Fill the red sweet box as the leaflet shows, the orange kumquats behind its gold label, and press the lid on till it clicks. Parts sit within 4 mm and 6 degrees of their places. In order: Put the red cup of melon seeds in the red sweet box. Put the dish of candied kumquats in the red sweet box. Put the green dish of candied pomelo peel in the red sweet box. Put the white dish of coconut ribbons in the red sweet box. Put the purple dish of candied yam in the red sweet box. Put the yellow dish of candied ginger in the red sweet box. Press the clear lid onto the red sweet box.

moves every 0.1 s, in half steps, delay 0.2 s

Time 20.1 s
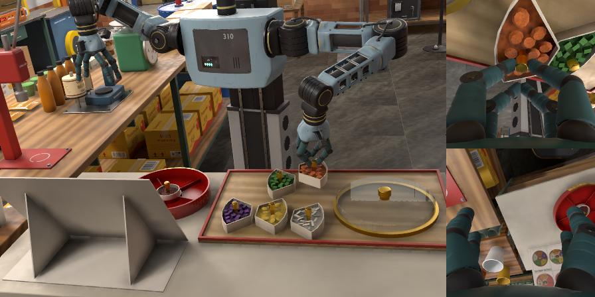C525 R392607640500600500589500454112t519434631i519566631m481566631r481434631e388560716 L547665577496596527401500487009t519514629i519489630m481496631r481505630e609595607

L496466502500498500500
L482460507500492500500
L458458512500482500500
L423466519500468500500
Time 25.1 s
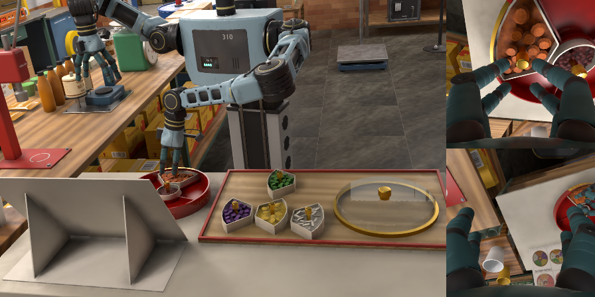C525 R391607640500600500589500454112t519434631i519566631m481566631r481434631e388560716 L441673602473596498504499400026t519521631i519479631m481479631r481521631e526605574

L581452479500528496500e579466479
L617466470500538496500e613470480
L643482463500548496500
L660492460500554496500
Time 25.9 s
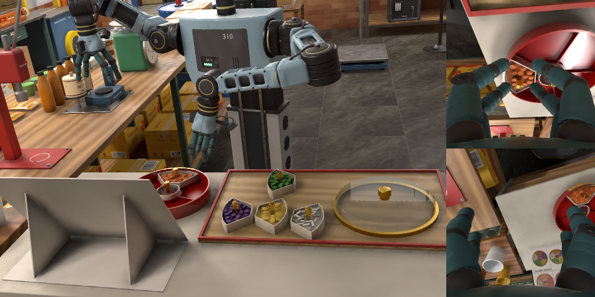C525 R392607640500600500589500454112t519434631i519566631m481566631r481434631e388560717 L472661594476597507468499405026t519521631i519479631m481479631r481521631e559597571

L664504460502556500500
L658510462504554500500
L637520467504546500500
L605532476502536500500
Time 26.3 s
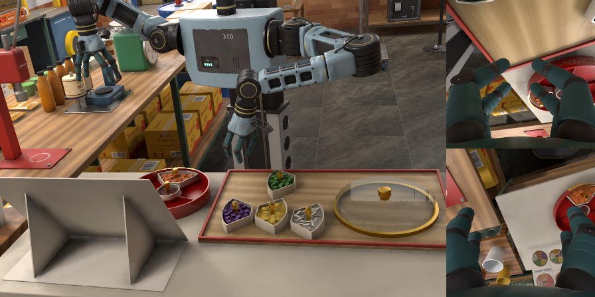C525 R392607640500600500589500454112t519434631i519566631m481566631r481434631e388560716 L500662587479597515439499421026t519521631i519479631m481479631r481521631e587597582

L569540485502524500500
L538538491
L516528499500506498500
L506516500
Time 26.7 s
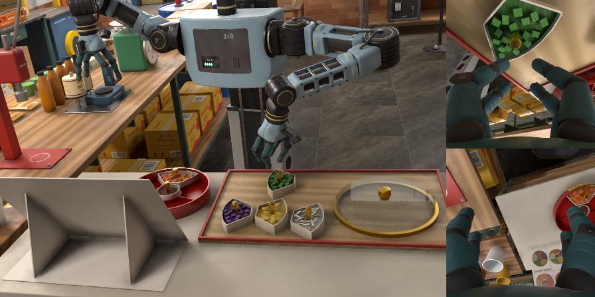C525 R392607640500600500589500454112t519434631i519566631m481566631r481434631e388560716 L519666582482596521422499437026t519521631i519479631m481479631r481521631e600597594

hold
hold
hold
hold
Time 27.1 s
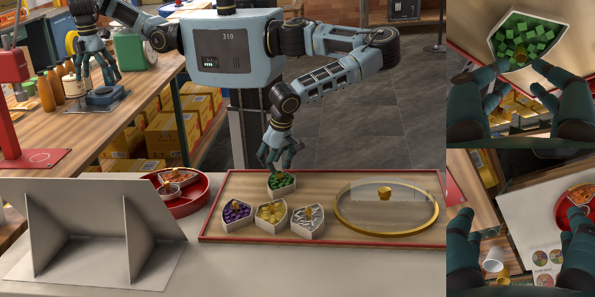C525 R392607640500600500589500454112t519434631i519566631m481566631r481434631e388560716 L521670581483596522421500439026t519521631i519479631m481479631r481521631e600598594

hold
L500498502
L498498502
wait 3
L502510502t500496500i500504500m500506500r500495500
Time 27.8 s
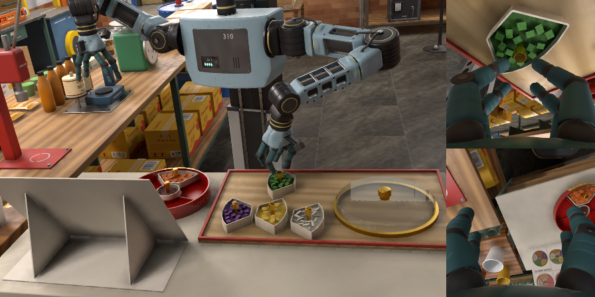C525 R392607640500600500589500454112t519434631i519566631m481566631r481434631e388560716 L521670581483596522421500439026t519521631i519479631m481479631r481521631e600598594

L502518504
L502524504t500496500i500504500m500506500r500495500
L500522502t500496500i500504500m500506500r500495500
Lt500496500i500504500m500506500r500495500
L502508500t500496500i500504500m500506500r500495500
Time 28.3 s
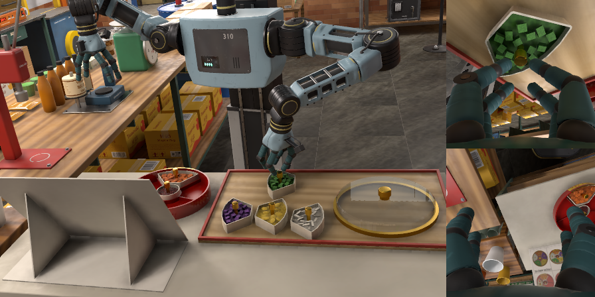C525 R392607640500600500589500454112t519434631i519566631m481566631r481434631e388560716 L521672582484596522421500439019t519518631i519482631m481484631r481517631e599598594

Lt500496500i500499500m500506500r500495500
L502502502t500501500m500506500r500495500
Lm500506500r500495500
Lr500495500
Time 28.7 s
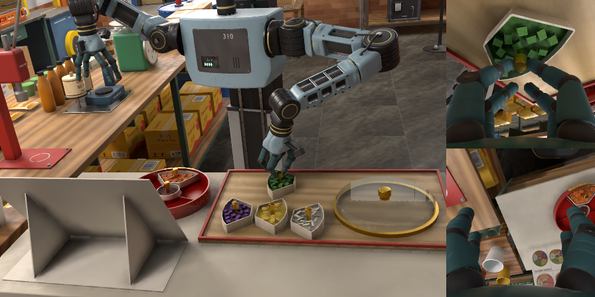C525 R392607640500600500589500454112t519434631i519566631m481566631r481434631e388560716 L521674581483596522421500439014t519514631i519484631m481491631r481511631e599598593

Lr500495500
Lt500488495i500518493m500518490r500483491
Lt500496500i500504500m500502499r500496499
L500498502t500499500i500503500m500506498r500495498
L500494502t500487494i500521490m500524486r500477487
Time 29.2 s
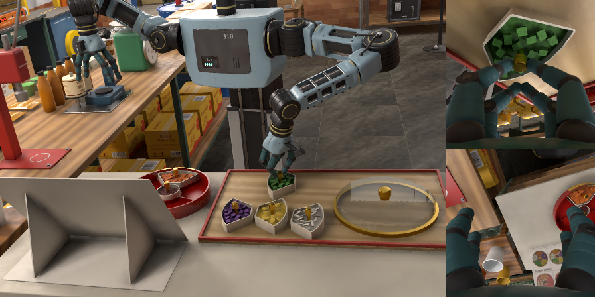C525 R392607640500600500589500454112t519434631i519566631m481566631r481434631e388560716 L521674582483596522421500439012t519513630i519485630m481495631r481506631e599598593

L502488502t500475485i500538475m500539469r500462470
L502474502t500470481i500543466m500543459r500457460
L502462502t500472482
L500456502i500543466m500543459r500457461
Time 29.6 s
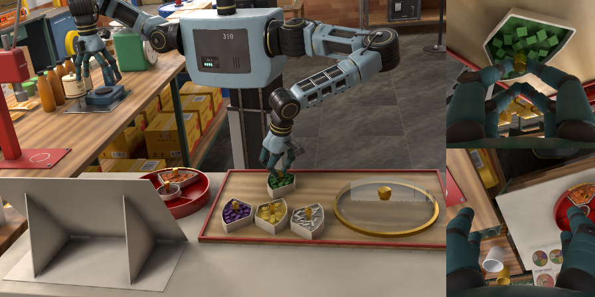C525 R392607640500600500589500454112t519434631i519566631m481566631r481434631e388560716 L521673582483596522421500439010t519512629i519486631m481496631r481506631e599598593

L500456502
L500470500
hold
hold
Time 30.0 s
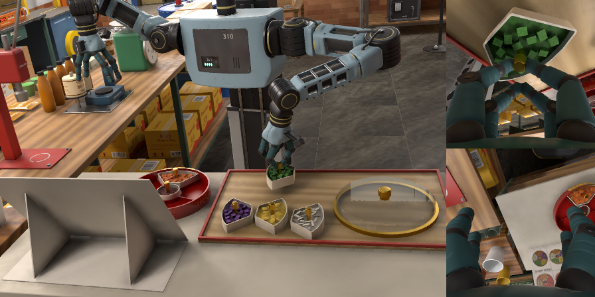C525 R392607640500600500589500454112t519434631i519566631m481566631r481434631e388560716 L521666582483596522421500439009t519511629i519486630m481496631r481505631e600597595

hold
L502490502
L500482502
L498470502
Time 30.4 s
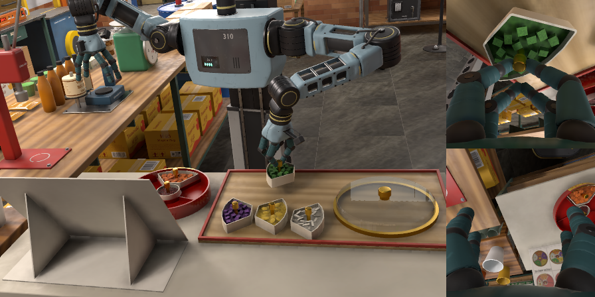C525 R392607640500600500589500454112t519434631i519566631m481566631r481434631e388560716 L521665581483596522421500439009t519511629i519486630m481496631r481505631e600597595

L492464502500498500500
L472460499500492500500
L446462494500486500500e465490459
L408470489500478500500e436490434
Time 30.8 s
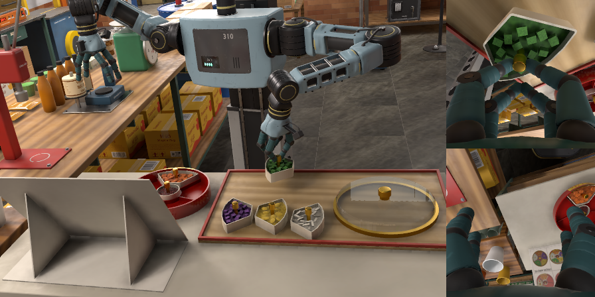C525 R392607640500600500589500454112t519434631i519566631m481566631r481434631e388560716 L520661581483596522421500439009t519511629i519486630m481496631r481505631e601596595

L381482484500470500500e411490419
L361492483500464502500e391492414
L353496483500460502500e381492424
L349496482500460502500e372494431
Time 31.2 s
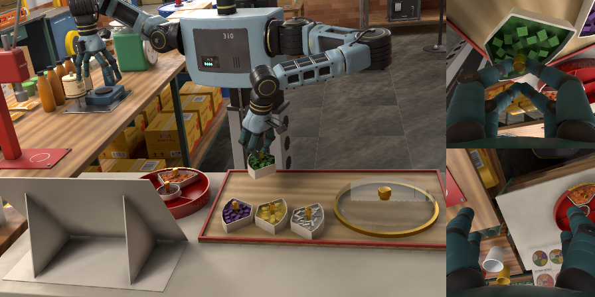C525 R392607640500600500589500454112t519434631i519566631m481566631r481434631e388560716 L505656579481596520430501429009t519511629i519486630m481496631r481505631e592595586

L349496482498460502500e366498443
L348498484498460502500e363498457
L348498484498460502500t500473484i500543465e361500469
L349498482498460502500e359498483
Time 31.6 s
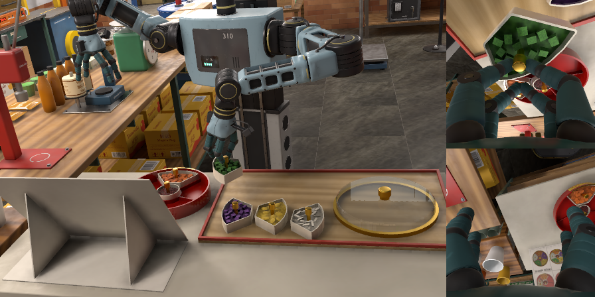C525 R392607640500600500589500454112t519434631i519566631m481566631r481434631e388560716 L479656576478596515448501415009t519511629i519486631m481496631r481505631e570594574

L347498480498460504500e360502495
L347498480498458504500e354498509
L349498482498458504500e355504521
L355502483498460502500
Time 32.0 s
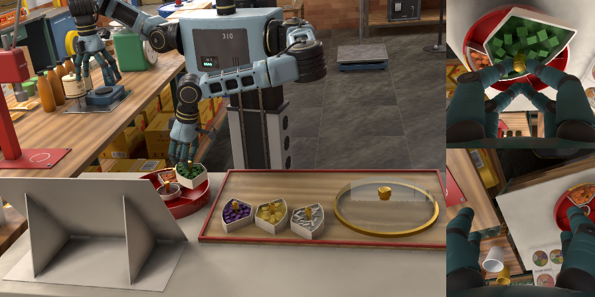C525 R392607640500600500589500454112t519434631i519566631m481566631r481434631e388560716 L453656572475596510468501405009t519511629i519486630m481496631r481505631e546594570

L366512485498464502500
L392526486498470502500
L422538491498478504500
L458540494
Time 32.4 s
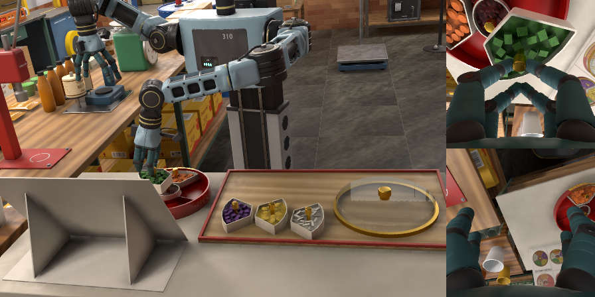C525 R391607640500600500589500454112t519434631i519566631m481566631r481434631e388560717 L428657569474596504490502401009t519511629i519486630m481496631r481505631e522595575

L482536497
L498524498
hold
hold
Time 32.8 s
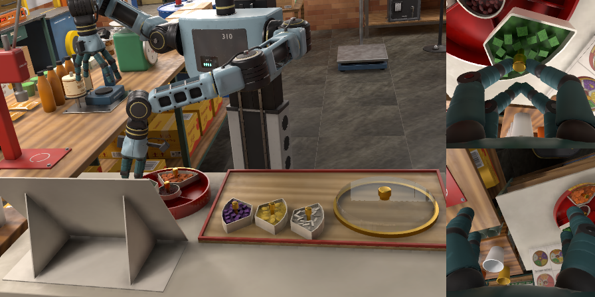C525 R391607640500600500589500454112t519434631i519566631m481566631r481434631e388560716 L420664568473596502497501400009t519511629i519486630m481496631r481505631e511599580

hold
hold
hold
hold
Lt500474484i500543464
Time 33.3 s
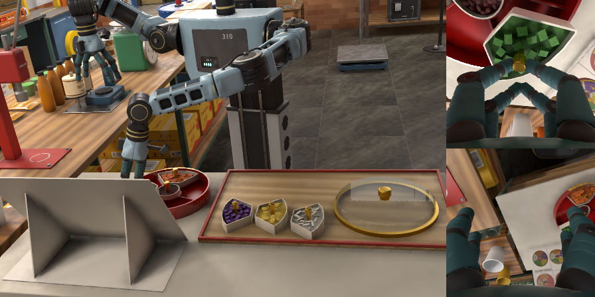C525 R391607640500600500589500454112t519434631i519566631m481566631r481434631e388560717 L420665568472596501497500400009t519511629i519486630m481496631r481505631e511600580

L506496500
hold
hold
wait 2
L504504502500498500500
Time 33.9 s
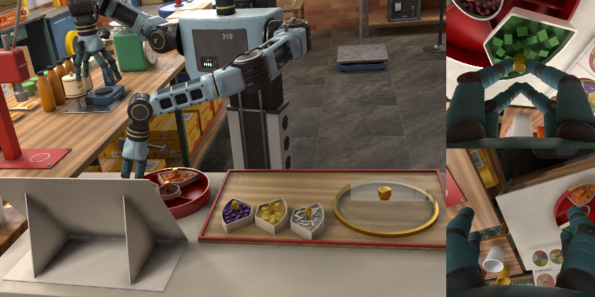C525 R391607640500600500589500454112t519434631i519566631m481566631r481434631e388560717 L421664568472596501497500400009t519511629i519486630m481496631r481505631e511599580

L506510502
L508522504
L506532502
L504540502
L504542502t500480489i500536475m500536471r500465473
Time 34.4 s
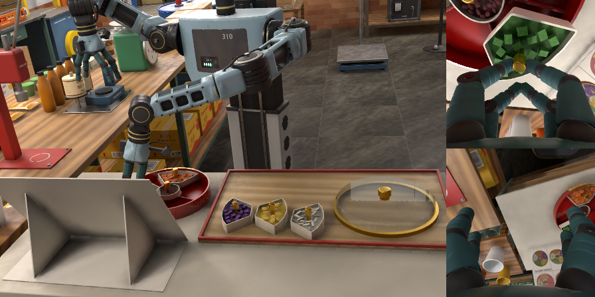C525 R391607640500600500589500454112t519434631i519566631m481566631r481434631e388560717 L421668568472596501498500400009t519511629i519486630m481496631r481505631e511601580

L504536502t500493497i500514494m500514493r500486493
L504526500t500501500i500499500m500499500r500501500
L504514500t500503500i500497500m500497500r500503500
L504506500t500504500i500495500m500495500r500505500
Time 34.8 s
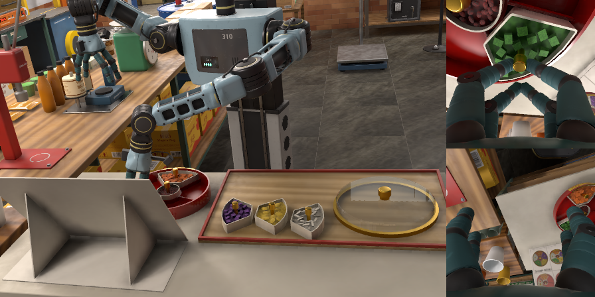C525 R391607640500600500589500454112t519434631i519566631m481566631r481434631e388560717 L421674568472596501498501400011t519513629i519486630m481496632r481506631e511604581

Lt500509500i500491500m500485499r500513499
L502500502t500511501i500493500r500512500
Lt500506501i500498500
Lt500499501
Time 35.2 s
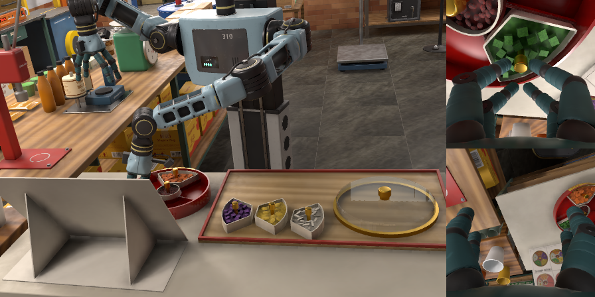C525 R391607640500600500589500454112t519434631i519566631m481566631r481434631e388560717 L421675568472596501498501400024t519519630i519479631m481487632r481514631e511605581

hold
hold
L504488500t500500501m500499500r500501500
L504476500t500501500
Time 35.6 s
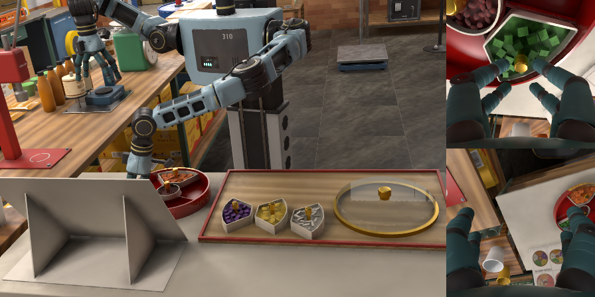C525 R391607640500600500589500454112t519434631i519566631m481566631r481434631e388560716 L421675568472596501498501400026t519521631i519479631m481479631r481521631e510605581

L506458500
L512444498500504500500
L534440491496514498500
L561442484494528496500
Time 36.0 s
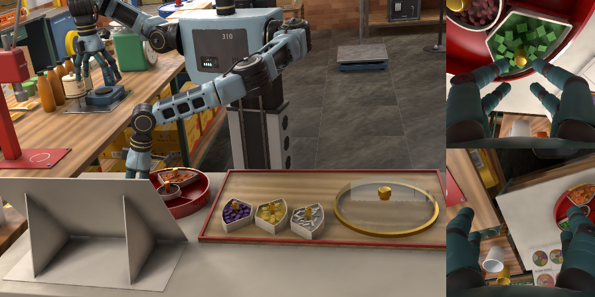C525 R391607640500600500589500454112t519434631i519566631m481566631r481434631e388560716 L422671568472596501498500400027t519522631i519479631m481479631r481521631e511603581

L597458472490544494500
L628474461490558490500
L648488453488568490500
L658496452488574488500
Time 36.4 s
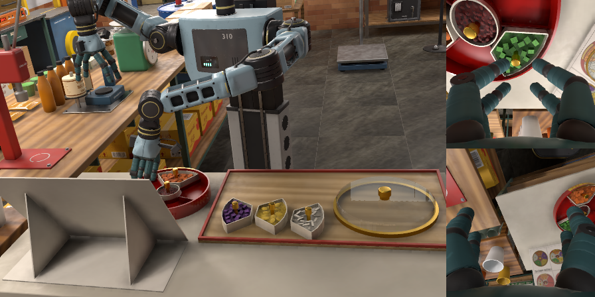C525 R391607640500600500589500454112t519434631i519566631m481566631r481434631e388560716 L432663565474597501481496402027t519522631i519479631m481478631r481521631e519598576

L660498452490576488500
L662500452490576488500
L662500450492576488500
L662500450494576490500e610492506
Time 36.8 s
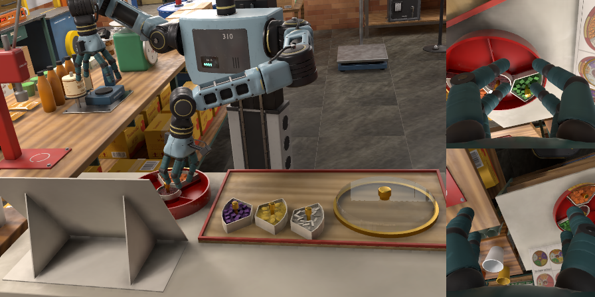C525 R392607640500600500589500454112t519434631i519566631m481566631r481434631e388560717 L458662556481598503443492419027t519522631i519479631m481478631r481521631e540596570

L664500450496576490500e606492514
L664502450496578490500e599494520
L662500452498578490500e593498525
L662500452498578490500e583500529
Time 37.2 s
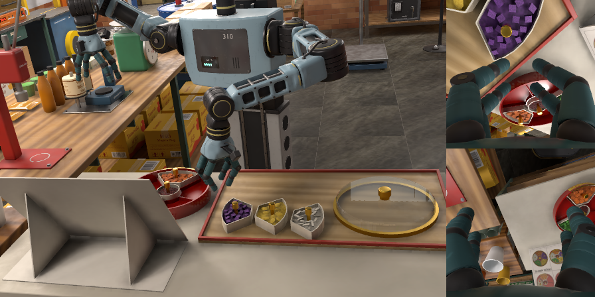C525 R392607640500600500589500454112t519434631i519566631m481566631r481434631e388560717 L485662548488599506413493451027t519522631i519479631m481478631r481521631e560595571

L662500452500576492500e577500531
L660502450502576492500e569500533
L656508452504574492500e557502528
L646516457504570492500e545504526
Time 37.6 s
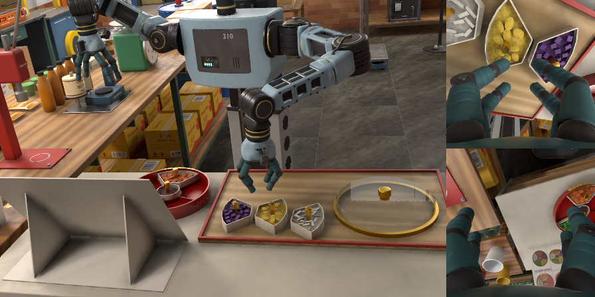C525 R392607640500600500589500454112t519434631i519566631m481566631r481434631e388560717 L512661539496600508400496494027t519522631i519479631m481478631r481521631e576594576

L617528466504556494500e529506517
L585540475502542496500
L551542486
L524536493500512498500
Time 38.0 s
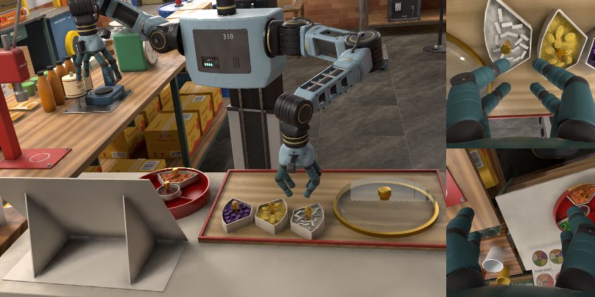C525 R392607640500600500589500454112t519434631i519566631m481566631r481434631e388560716 L534665532502599511405499531027t519522631i519479631m481478631r481521631e584595581

L510522500
hold
hold
hold
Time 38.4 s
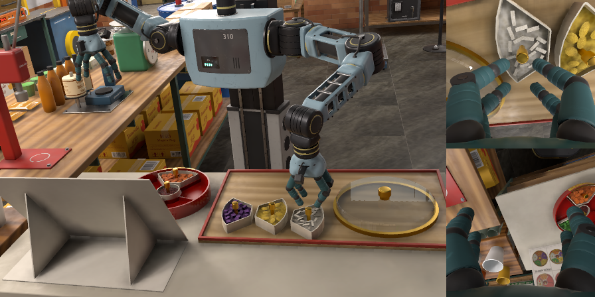C525 R392607640500600500589500454112t519434631i519566631m481566631r481434631e388560716 L539670531504599512408500539027t519522631i519479631m481478631r481521631e585596581

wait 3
L498498502
L496498502
hold
hold
